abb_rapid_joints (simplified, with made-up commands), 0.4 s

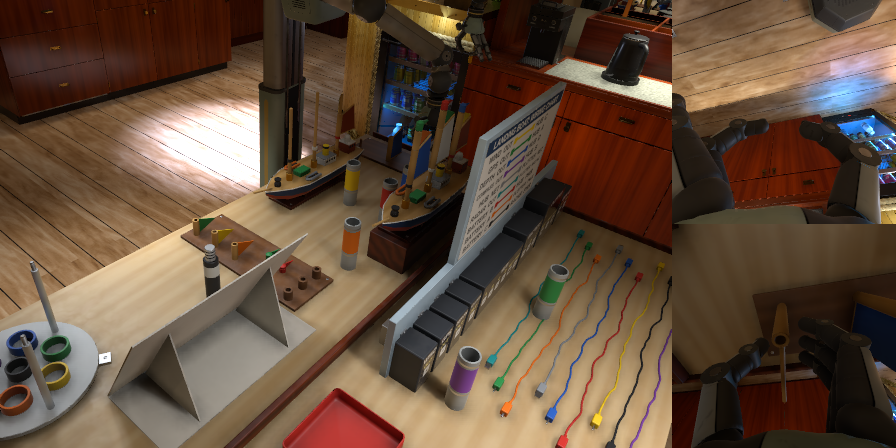R joints 88 14 -125 56 -58 17 -31, 647 -184 940, -1 0 -100, -98 19 1, 34, tips 0 -27 145, 23 25 147, 0 25 147, -23 25 147. L joints 118 38 -130 91 -68 21 115, 582 293 1142, 0 0 -100, -90 43 0, 32, tips 0 26 129, 23 -103 129, 0 -24 131, -23 -103 129. Torso joints 902. Base. Camera 1168 -1787 1726, -39 72 -57, 85 51 7
T_ROB_R: MoveAbsJ [87.5,13.9,-125.3,55.8,-58.2,17.1,-31.3], v10, fine, tool0;
T_ROB_R: g_MoveTo 34.0;
T_ROB_R: Set_thumb [0.0,-26.8,144.8];
T_ROB_R: Set_index [23.0,24.7,146.7];
T_ROB_R: Set_middle [0.0,24.9,146.6];
T_ROB_R: Set_ring [-23.0,24.7,146.8];
T_ROB_L: MoveAbsJ [118.3,37.9,-129.8,91.3,-67.7,21.4,114.8], v10, fine, tool0;
T_ROB_L: g_MoveTo 31.8;
T_ROB_L: Set_thumb [0.0,25.6,129.2];
T_ROB_L: Set_index [23.0,-102.6,128.9];
T_ROB_L: Set_middle [0.0,-23.9,130.7];
T_ROB_L: Set_ring [-23.0,-102.6,129.2];
Set_torso [901.8];
Set_base [0.0,0.0,0.0];

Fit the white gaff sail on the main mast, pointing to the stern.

T_ROB_R: MoveAbsJ [87.9,14.4,-125.2,57.1,-57.8,16.1,-31.2], v20, fine, tool0;
T_ROB_R: g_MoveTo 30.0;
T_ROB_R: Set_thumb [0.0,-24.2,144.7];
T_ROB_R: Set_index [23.0,21.1,146.6];
T_ROB_R: Set_middle [0.0,21.8,146.5];
T_ROB_R: Set_ring [-23.0,20.9,146.7];
T_ROB_L: MoveAbsJ [118.2,37.9,-129.8,91.2,-67.7,21.5,114.7], v10, fine, tool0;
T_ROB_L: g_MoveTo 31.9;
T_ROB_L: Set_thumb [0.0,25.9,129.5];
T_ROB_L: Set_middle [0.0,-23.8,130.5];
T_ROB_L: Set_ring [-23.0,-102.7,129.4];
Set_base [0.1,0.1,0.0];
